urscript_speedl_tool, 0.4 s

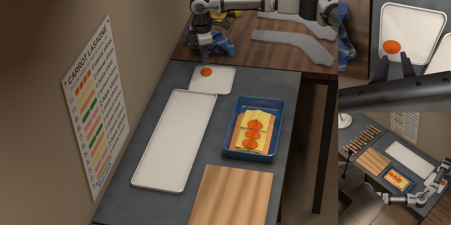R 30 1105 1599, 2 100 2, 15 2 -99, 27. Base. Camera 1980, -6 64 76, 100 9 0

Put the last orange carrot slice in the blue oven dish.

speedl(in_tool([0.002, -0.003, 0.013, 0.00, -0.02, -0.72]), a=5)
rq_move(192)
set_base([0.000, 0.000, 0.000])
